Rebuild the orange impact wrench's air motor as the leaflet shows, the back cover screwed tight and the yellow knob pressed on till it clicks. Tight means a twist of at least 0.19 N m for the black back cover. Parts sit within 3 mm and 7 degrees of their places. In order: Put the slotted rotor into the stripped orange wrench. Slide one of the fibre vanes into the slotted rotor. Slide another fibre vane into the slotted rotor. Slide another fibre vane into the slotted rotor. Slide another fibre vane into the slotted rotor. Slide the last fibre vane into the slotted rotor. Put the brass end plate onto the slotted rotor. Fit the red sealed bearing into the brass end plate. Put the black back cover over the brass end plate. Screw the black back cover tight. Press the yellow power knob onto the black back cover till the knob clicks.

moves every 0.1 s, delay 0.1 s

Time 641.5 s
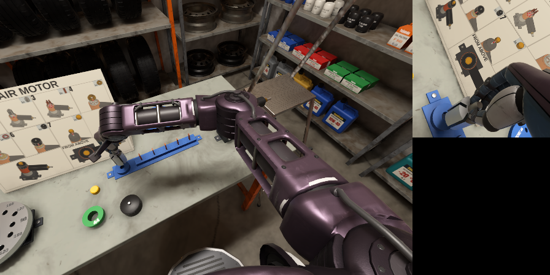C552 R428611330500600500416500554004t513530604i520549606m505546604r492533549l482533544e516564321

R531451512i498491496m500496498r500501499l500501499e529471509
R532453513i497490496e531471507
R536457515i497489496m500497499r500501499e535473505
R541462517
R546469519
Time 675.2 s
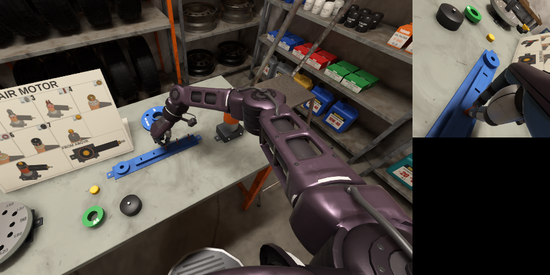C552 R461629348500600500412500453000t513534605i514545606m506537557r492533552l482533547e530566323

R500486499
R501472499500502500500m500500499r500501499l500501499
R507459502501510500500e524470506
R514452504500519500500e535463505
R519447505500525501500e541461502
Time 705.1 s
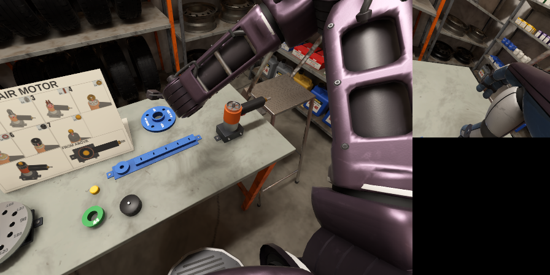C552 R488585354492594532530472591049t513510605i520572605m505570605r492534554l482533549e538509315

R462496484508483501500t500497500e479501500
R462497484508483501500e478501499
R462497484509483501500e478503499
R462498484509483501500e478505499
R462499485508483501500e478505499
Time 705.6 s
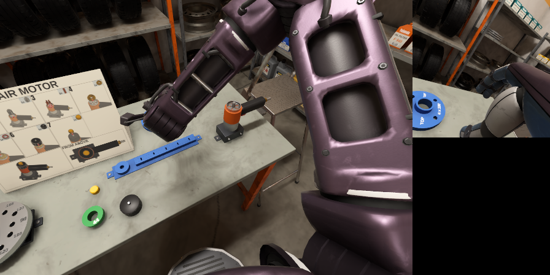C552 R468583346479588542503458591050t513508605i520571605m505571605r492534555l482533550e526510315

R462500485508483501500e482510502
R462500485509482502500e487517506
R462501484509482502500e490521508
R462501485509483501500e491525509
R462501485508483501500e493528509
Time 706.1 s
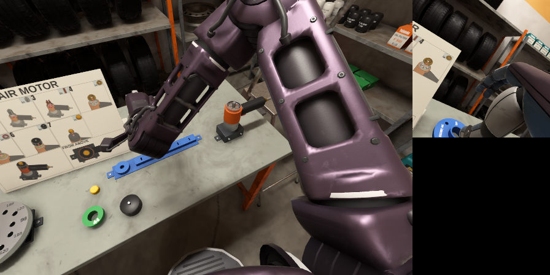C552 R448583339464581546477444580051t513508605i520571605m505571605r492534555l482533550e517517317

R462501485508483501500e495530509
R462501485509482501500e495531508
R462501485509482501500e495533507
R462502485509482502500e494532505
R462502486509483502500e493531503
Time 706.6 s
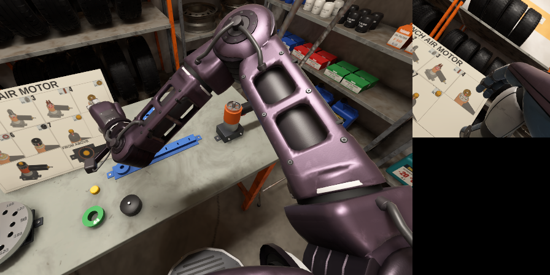C552 R428583332450574545456434560051t513508605i520571605m505571605r492534555l482533550e514531321

R467501488508485501500e495528502
R474500490506488501500e496524501
R483500493504492501500e499517501
Re501510501
hold
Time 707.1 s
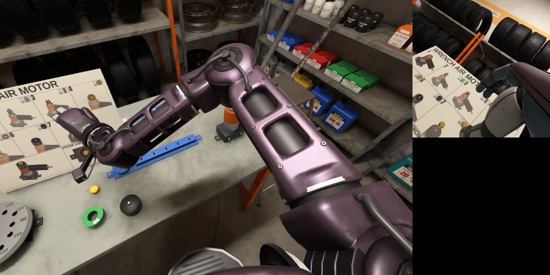C552 R412584326439568540445427540051t513508605i520571605m505571605r492534555l482533550e511544321

hold
hold
hold
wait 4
B500502501
B500510505
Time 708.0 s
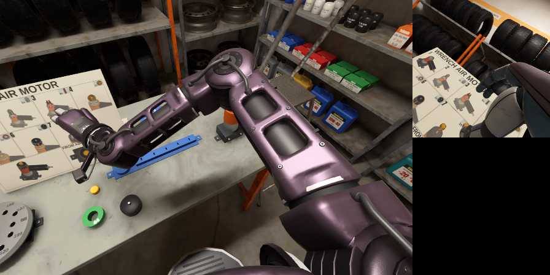C552 R412584326438568540445426539051t513508605i520571605m505571605r492534555l482533550e511545322

R499501498 B500520510
B501531515
B501540519
R497500499 B500549524
B500556527
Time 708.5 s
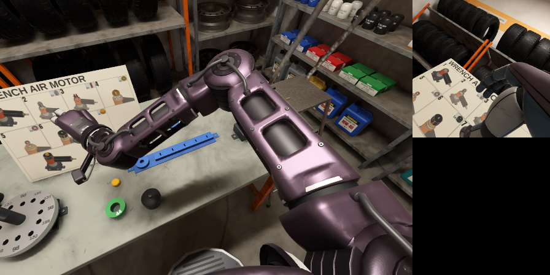C552 R412584326438568540445426539051t513508605i520571605m505571605r492534555l482533550e513545322

B500561530
B500565532
B500568533
B500568533
B499567533
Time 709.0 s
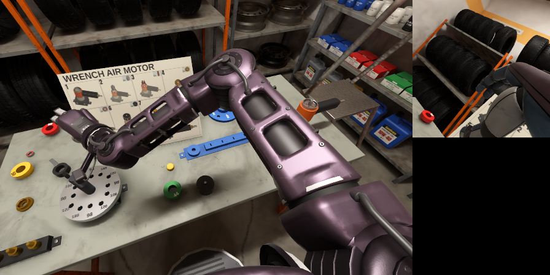C552 R412584326438568540445426539051t513508605i520571605m505571605r492534555l482533550e516545322

B499563531
B500559529
B501553526
B501545522
B500537518
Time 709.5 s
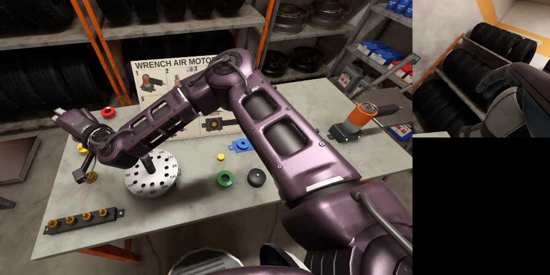C552 R412584326438568540445427539051t513508605i520571605m505571605r492534555l482533550e515545322

B500527513
B500516508
hold
hold
hold
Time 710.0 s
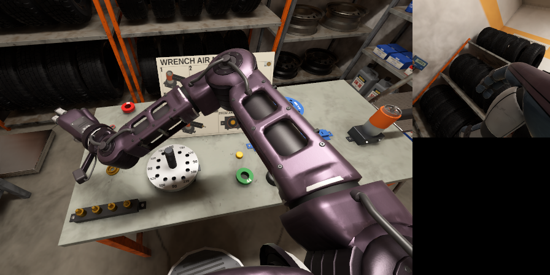C552 R413584326438568540445427539051t513508605i520571605m505571605r492534555l482533550e512545322

hold
hold
hold
hold
hold
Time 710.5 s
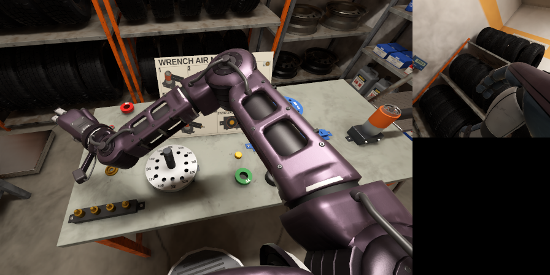C552 R412584326438568540445426539051t513508605i520571605m505571605r492534555l482533550e511545322

R500508499497502496500
R499518499493503492500
R498526499490505488500
R499529500489506486500
R499530500488506485500e489509496
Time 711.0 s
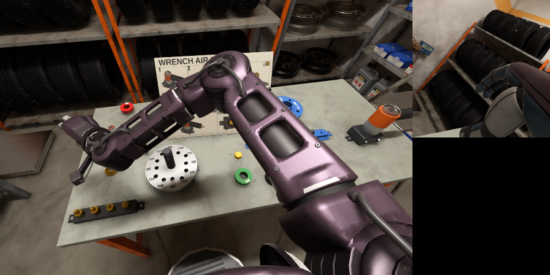C552 R412593326449579535439438550051t513508605i520571605m505571605r492534555l482533550e508546321

R499531500488506485500e491519496
R499531500488506485500e493523496
R499532501488506486500e491526494
R499532501488506486500e489528492
R498532501488506485500e487527489
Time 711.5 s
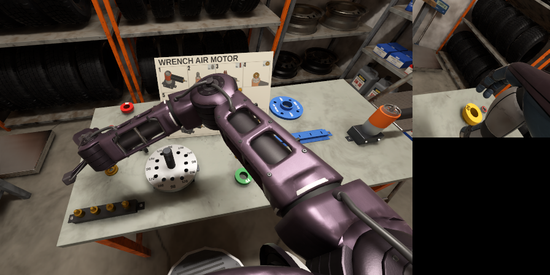C552 R413610327475595519433469567051t513508605i520571605m505571605r492534555l482533550e504555319

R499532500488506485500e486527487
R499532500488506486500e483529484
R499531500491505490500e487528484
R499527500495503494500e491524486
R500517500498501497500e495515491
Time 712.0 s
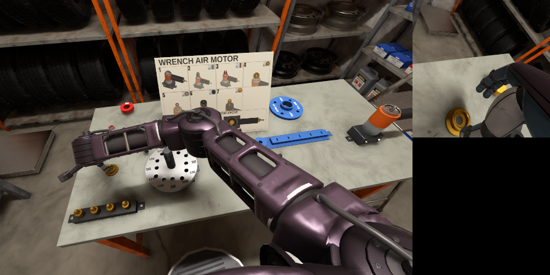C552 R413627327498600501436498577051t513508605i520571605m505571605r492534555l482533550e497569312

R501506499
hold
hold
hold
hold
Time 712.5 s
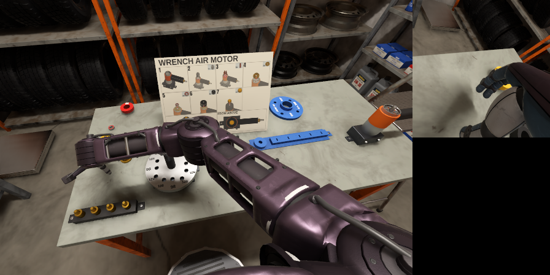C552 R413630327500600500436500577051t513508605i520571605m505571605r492534555l482533550e495573309

hold
hold
R506496508500503500500e505501503
R513493518500505500500e511504506
R519495527500507500500e515504508
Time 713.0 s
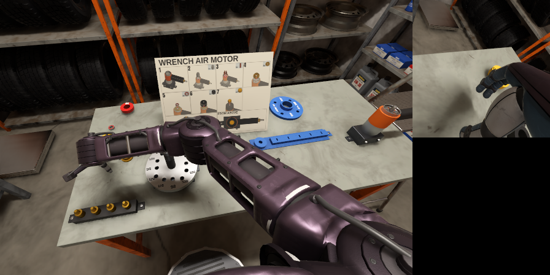C552 R415629329500600500438500579051t513508605i520571605m505571605r492534555l482533550e496573310

R522499530500508500500
R520503527500508500500
R514505518501506500500
R507504509
hold
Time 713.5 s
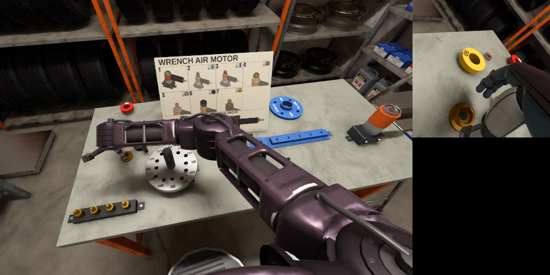C552 R424629341500600500448500586051t513508605i520571605m505571605r492534555l482533550e503575313

hold
hold
R500508499t500504500i500495500m500495500
R500516498
R500520498t500504500i500495500m500495500
R499517499500500500500t500504500i500495500m500495500
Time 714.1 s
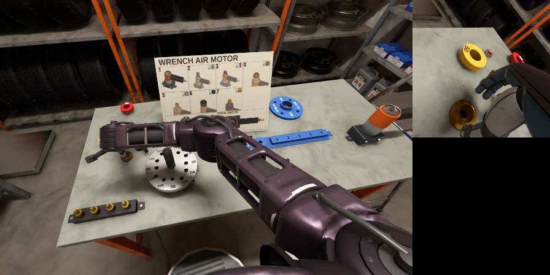C552 R424633342500600500448500586045t513510605i520567605m505568605r492534555l482533550e503577312

R500510499t500504500i500495500m500495500
R500503499t500504500i500495500m500495500
Rt500504500i500495500m500495500
Rt500505500i500495500m501500500
Rt500505500i500494500
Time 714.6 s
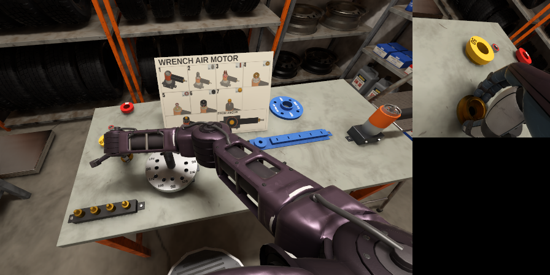C552 R424637342500600500448500586033t513515605i520560605m505561606r492534555l482533550e502579311

Rt500500499i500494500
Rt500505499i500497499m500496499
Rt501511498i499495498m499493498r500500498l500500498
Rt501518496i499493497m499492497l501500498
Rr500500497
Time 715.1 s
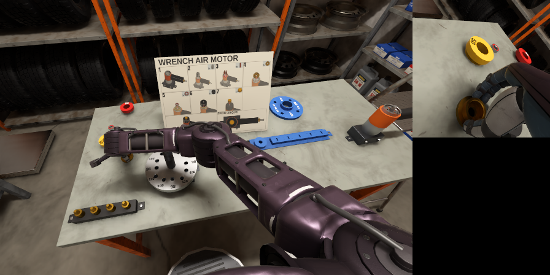C552 R424637342500600500448500586030t513516605i520557606m505560605r492534555l482533550e502579311

Rm500492498l501500498
Rt502515497i498491498m500495499r500500498
Rt502510498i499494499m500497500r500500498l500500498
Rr500500498l500500498
Rr500500498
R500493499m500496499r500500498l500501498
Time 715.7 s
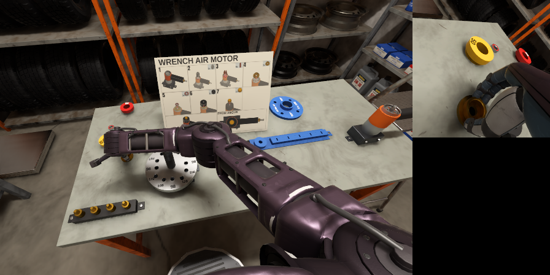C552 R424637342500600500448500586027t512518604i520557605m505558605r492534550l482533546e502579311

R501480499
R507466500500501500500
R518457501500503500500r500501499l500501499e521479518
R527453503500504500500t501512497i498492498e528470522
R532451503500505500500t502513497m500495498l500501499e529459523
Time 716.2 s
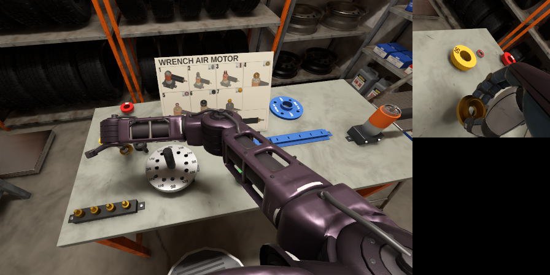C552 R429623342500600501451499587027t513518604i520557605m505558605r492534548l482535544e507574315

R534451503500505500500t502515497i498491498m500494498r500501499e528449521
R534453503499505499500e527443516
R535454503499505499500
R538456503499506499500r499501499
R542460504499506499500
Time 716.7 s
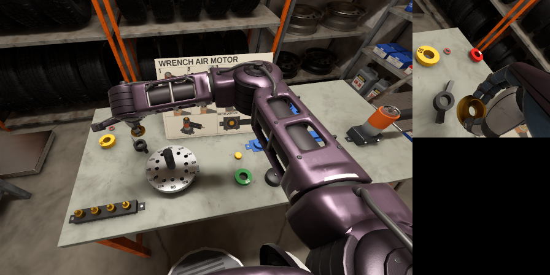C552 R446600344500600501458499591027t513518605i519557606m505558605r492535547l482535543e523552324

R546464505500506500500e535422493
R549470505500506500500e537419488
R556473506499507499500e546447486
R556480505499506499500e551482489
R556488507499506500500e552493488
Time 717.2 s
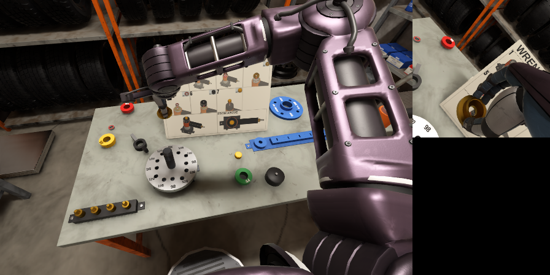C552 R471584347500600501468499595027t513518605i519557606m505558605r491536547l482535543e543525322

R557494507500506500500
R556498505500505499500
R556500505500505499500
R557500506499505499500t500515496
R556501506500505500500e546509474
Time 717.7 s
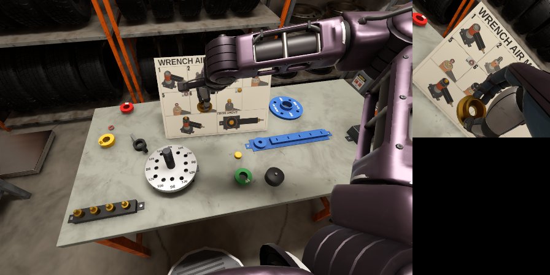C552 R500582350500600501477499597027t513518605i519557606m505558605r491536547l482535543e569526314

R556501505500505500500
R557501505500506499500
R557501506500506499500
R556501506500505499500
R556501506500505500500
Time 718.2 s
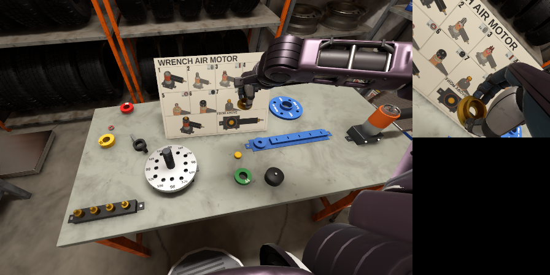C552 R530583353500600500486500599027t512518604i519557606m505558605r491536547l482535543e591533299

R555501506500505500500
R555501506500505499500t503514497
R549500505500505499500
R539500504500504499500
R524500503
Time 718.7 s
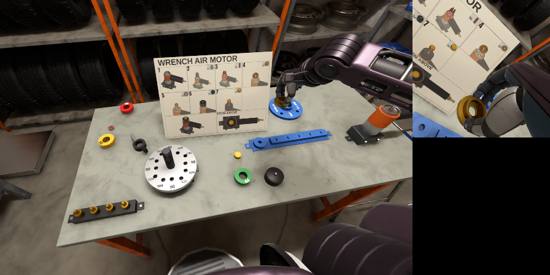C552 R557584356499600500495500600027t513518604i519557606m505558605r491536547l482535543e603543283

R510500501500501500500
R502500500500501500500
hold
hold
hold
hold
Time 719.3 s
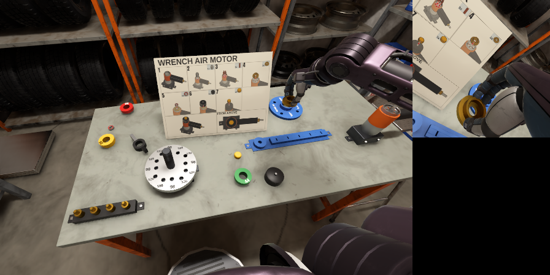C552 R562584357500600500496500600027t513518604i519557606m505558605r491536547l482535543e605544280

hold
R498498500
Rt500515497
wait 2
B498496500
B493486502
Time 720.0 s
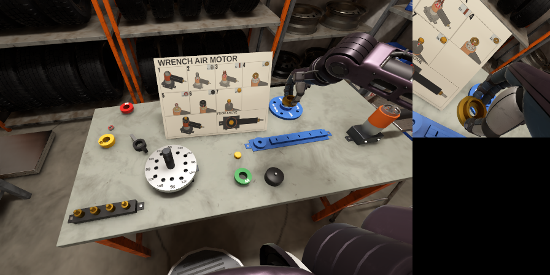C552 R562584357500600500496500600027t512518605i519557606m505558605r491536547l482535543e605544280

B486473504
B480463505
B479460504
Rt503515497 B482466504
B489479503
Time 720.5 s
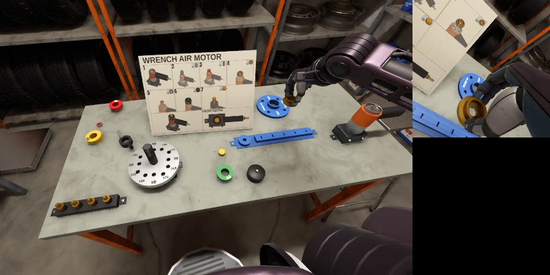C552 R562584357499600500496500600026t512518605i519557606m505558605r491536547l482535543e602544281

hold
hold
hold
hold
R504501499
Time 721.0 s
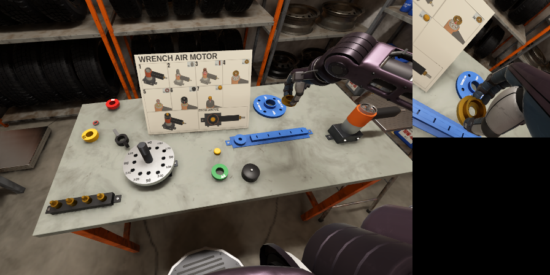C552 R562584357500600500496500600027t513518605i519557606m505558605r491536547l482535543e606544280

hold
hold
hold
R509499501500505500500
R522498502500511500500
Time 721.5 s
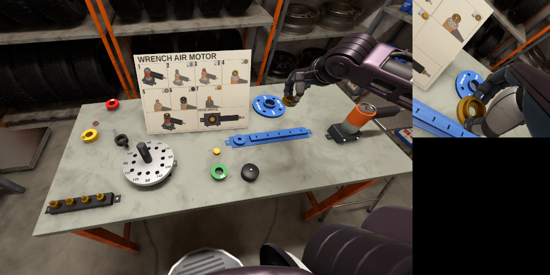C552 R562584357500600500497500600027t513518605i519557606m505558605r491536547l482535543e605544280

R532497503500515500500t501515496i500491497
R536497504500518500500
R538497504500519500500
R538497504500519499500
R538497504500519499500
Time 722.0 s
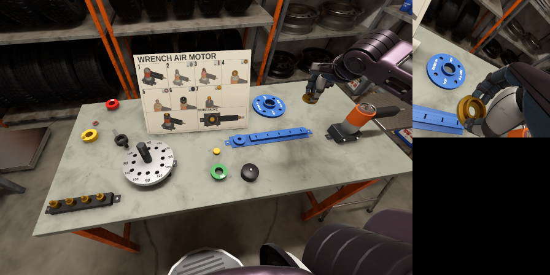C552 R580583359499600500526500597026t512518605i521557605m505558605r491536547l482535543e606546277

R540497504500519499500
R541499504500519500500
R544500505500519500500
R547502505500518499500
R551504506500517499500
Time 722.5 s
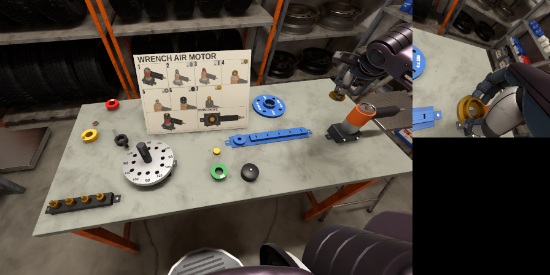C552 R602583361499600500557501582026t512518605i521557605m505558605r491536547l482535543e607546276

R552508506501514499500
R552510506501512499500
R552512506500510499500
R549513506500509499500
R536515504501506499500
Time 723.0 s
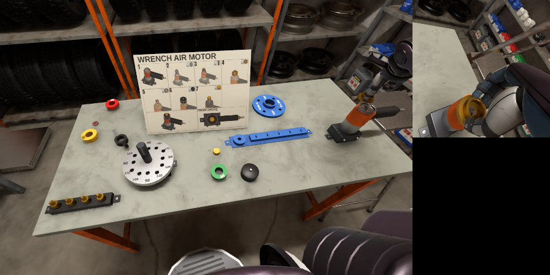C552 R629588364499600499574501567026t512518604i521557605m505558605r491536547l482535543e605546280

R522515502501504499500t503515497i498492498m500494498e494498511
R509510501e495498507
Re498499503
hold
R498498499500500499500
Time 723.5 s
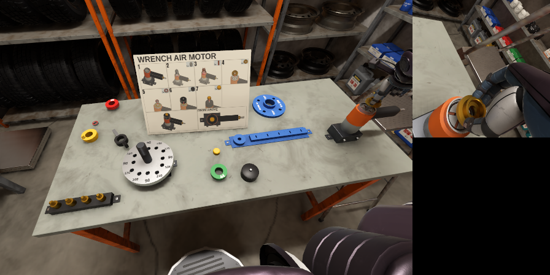C552 R638593365499600500577500563026t513518605i520557605m505558605r491536547l482535543e603545284

hold
hold
R499500499
R499502500500500499500
R498503500
R498504499500500499500
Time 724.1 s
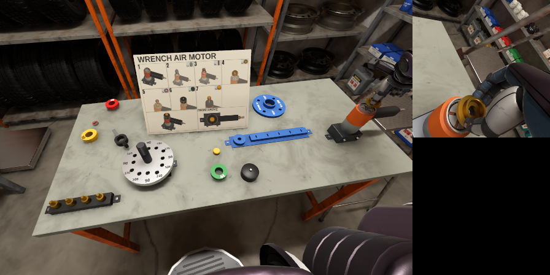C552 R638594366500600500577500563026t513518605i520557605m505558605r491536547l482535543e603545284

R499504499
R499504499
R499504499
R499505499
R499505499
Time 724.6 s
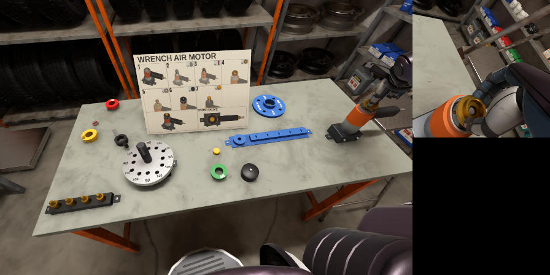C552 R638596366501600500577499563026t514518605i520557605m505558605r491536547l482535543e603546285

R499505499
R499504499
R499504499t500515496
R499503499
R499502499
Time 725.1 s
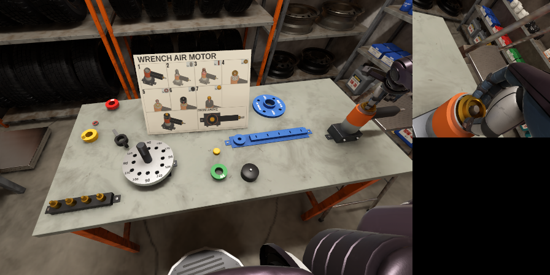C552 R638599366501600500577499563026t514518605i520557605m505557605r491536547l482535543e602546285

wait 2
R499499499t500507499i499496499m500497499
Rt500499500i500499500m500499500
R499498499t500498500i500502500m500502500
R498495498t500496500i500504500m500504500
R495485498t500493500i500509500m500508500r500500501l500500501
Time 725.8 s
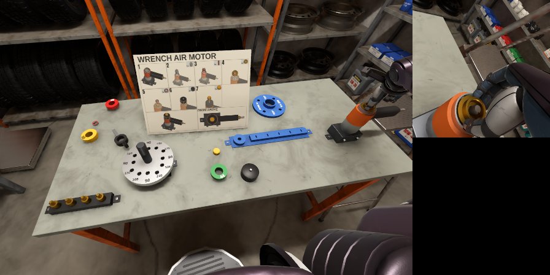C552 R638600366501600500577499563030t513516605i520559605m505559605r491536547l482535543e602546285

R489475499501499499500r500498505l500500503
R473474499503497498500t500498500r500499504l500499503
R456478498504496498500r501498504l501498505
R448482498505495497500r500500504l500499503
R445484499506494497500r500500504
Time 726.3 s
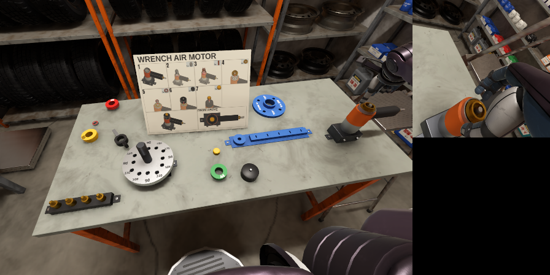C552 R626589366504600505575494566042t513511605i520567605m505566605r492534552l482534547e605546280

R444487499507492496500l500500501
R444490498509490495500
R447493498511489494500
R451496498512488493500l501500501
R455499498512487493500
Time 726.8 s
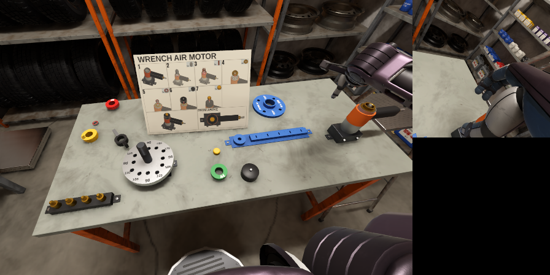C552 R599583366512597522562475575042t513512605i520567605m505566605r491534555l482534549e607547276

R459501498512487493500
R461502497512487493500l500499501
R462502497512487493500
R463502498512487493500
R463502498513487493500
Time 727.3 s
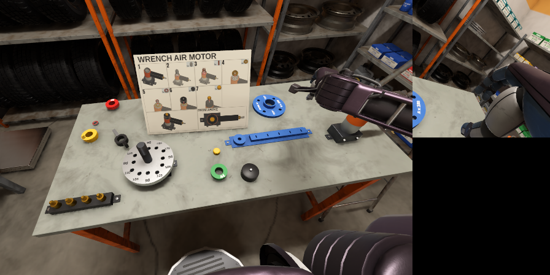C552 R579583366517587546539452578042t513512605i520567605m505566605r491534555l482533550e607548276

R464502498512488493500
R465502498512488493500
R471501499510490494500
R479501499507492496500
R488500499504496498500
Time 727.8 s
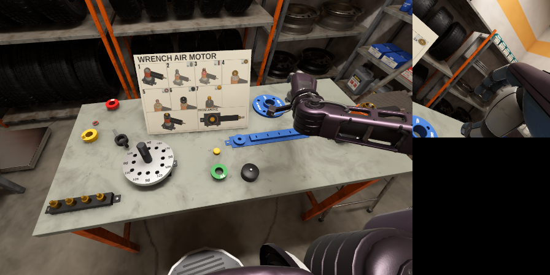C552 R562584366516574565517433572042t513512605i520567605m505566605r491534555l482533550e605549281

hold
hold
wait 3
R500500500
hold
hold
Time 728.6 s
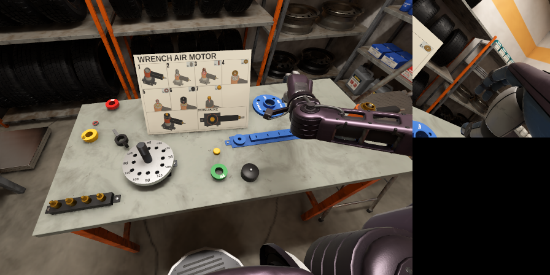C552 R561584366515573567515431571042t513512605i520567605m505566605r491534555l482533550e604549282

hold
B502502503
B506508513
B512516528
B517524542
